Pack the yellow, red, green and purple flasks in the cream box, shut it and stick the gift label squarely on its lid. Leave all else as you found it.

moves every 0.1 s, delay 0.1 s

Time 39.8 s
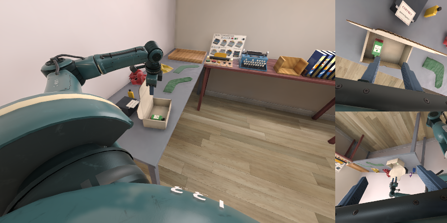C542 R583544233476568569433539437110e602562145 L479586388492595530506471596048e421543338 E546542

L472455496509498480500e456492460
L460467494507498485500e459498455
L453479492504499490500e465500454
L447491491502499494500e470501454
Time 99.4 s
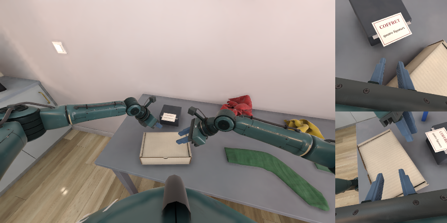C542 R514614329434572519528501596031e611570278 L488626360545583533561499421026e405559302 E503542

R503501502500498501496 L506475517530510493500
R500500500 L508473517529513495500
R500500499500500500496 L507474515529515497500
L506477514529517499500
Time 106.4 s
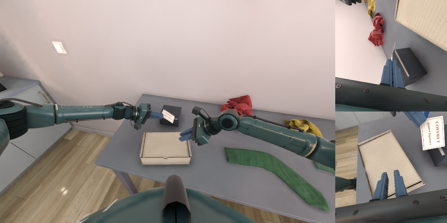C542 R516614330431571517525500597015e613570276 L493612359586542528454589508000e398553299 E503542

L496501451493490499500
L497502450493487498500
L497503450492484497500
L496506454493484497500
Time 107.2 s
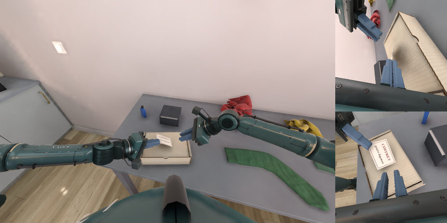C542 R516614330431571517525500597015e613570276 L490617324576545548461589478000e382565278 E503542

L500510500500500500500
hold
hold
hold
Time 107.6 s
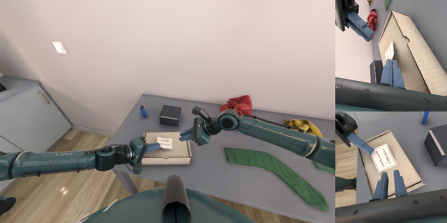C542 R516614330431571517525500597015e613570276 L490622324576544548461590478000e382570276 E503542

R494502500
R486505500
R475509499
R470512498
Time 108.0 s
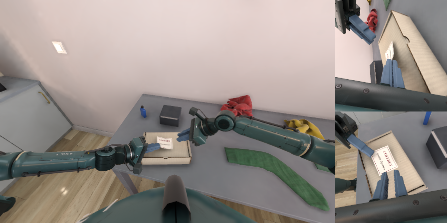C542 R512616330431571517525500597015e611571278 L490622324576544548461590478000e382570276 E503542

R475517498
R486520499
R494518500
R499513500
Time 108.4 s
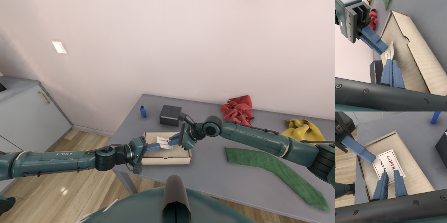C542 R503623329431571517525501597015e604576282 L490622323576545548461590478000e382570276 E503542

R500506500
R501504500500500499500
hold
hold
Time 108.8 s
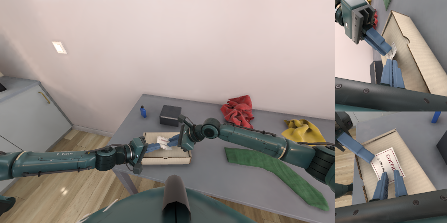C542 R503624330431570518525500597014e604577282 L490622324576544548461590478000e383570276 E503542

L500499500500500500509
L499498500
L493498497
L486499494
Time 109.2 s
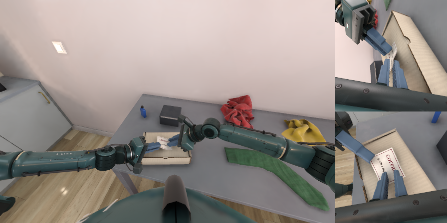C542 R503624330431570518525500597014e604577282 L490622324576544548461590478009e382569276 E503542

L477497492
R501502500 L472493492
R500497500 L464485492
R498492500 L458477492
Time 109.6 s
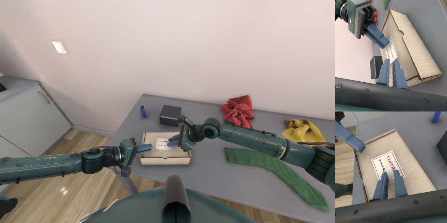C542 R503624330431570518525500597015e604577282 L480619320576544548461590478009e377565269 E503542

R489491500 L454473493
R482497499 L457474493500500501532
R485506500 L467481495
R493511500 L479487497
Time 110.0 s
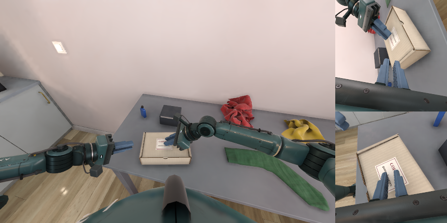C542 R498622329432571517525500597015e601577284 L462609317575545549461589478016e368550254 E503542

R499509500 L490495499
L497498500
R499498499
R497492499
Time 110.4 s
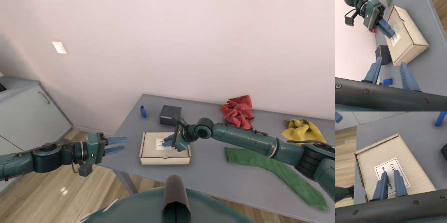C542 R497624330431570518525500597015e599578284 L458607317575545548461589478041e366545248 E503542

R489491500e493495508
R482496500
R485505500
R493511499
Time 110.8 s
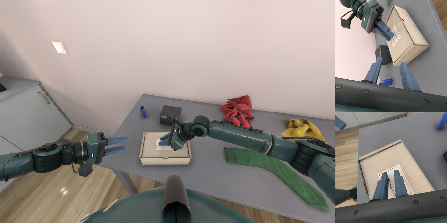C542 R492622329432571518525500597015e597578287 L458607317575545548461589478041e366545248 E503542

R499510500
R500505500
hold
hold
hold
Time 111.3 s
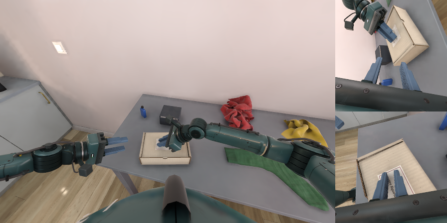C542 R491625330431570518525500597014e595579287 L458607317575545548461589478041e366545249 E503542

R500498500
R502491500499500499526
R508478498
R518470497500500500500
R528469495
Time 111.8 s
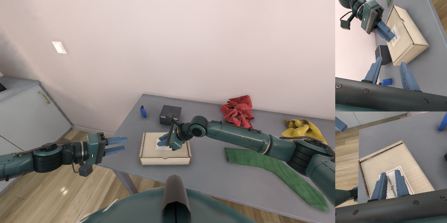C542 R492621329432571517525500597023e596577287 L458607317575545548461589478041e366545248 E503542

R536471493
R538474492
R534477493
R525483495
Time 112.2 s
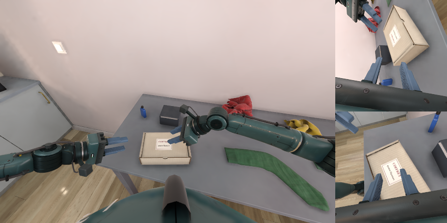C542 R506608326432571518525500597040e609570281 L458607317575545548461589478041e366545248 E503542

R516490497
R508495499
hold
hold
